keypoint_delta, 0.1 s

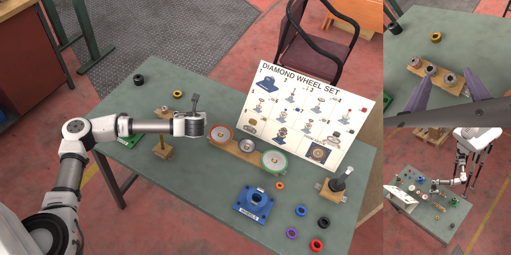R -12 901 763, -9 64 77, 99 1 11, 56. Base. Camera 1007, 0 79 61, 100 0 0

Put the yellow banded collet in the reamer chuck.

R500508505 B500500500
